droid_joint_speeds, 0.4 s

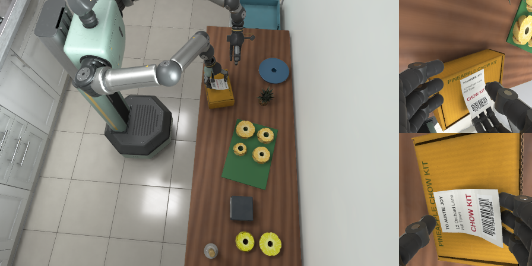R joints 107 6 -114 83 -71 1 -21, 620 -25 107, 29 -9 -95, -95 -16 -27, 75, tips 0 -44 145, 23 44 146, 0 48 147, -23 43 146. L joints 99 21 -108 54 -56 41 -133, 714 83 161, 4 -57 -82, 2 -82 57, 51, tips 0 34 145, 23 -33 147, 0 -34 147, -23 -34 147. Torso joints 678. Base. Camera 574 -806 1333, -3 36 -93, 100 5 -1

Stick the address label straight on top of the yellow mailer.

[-0.07, -0.48, -0.35, -1.00, -0.17, 0.95, -0.63, 0.43, 0.000, 0.000, 0.000, 0.000, 0.000, 0.000, 0.000, -0.009, 0.000, 0.000, 0.000, 0.000, 0.00, 0.00, 0.00, 0.00, 0.00, 0.00, 0.00, 0.60, 0.000, 0.000, 0.000, 0.000, 0.000, 0.000, 0.000, 0.000, 0.000, 0.000, 0.000, 0.000, 0.001, 0.000, 0.000, 0.000]
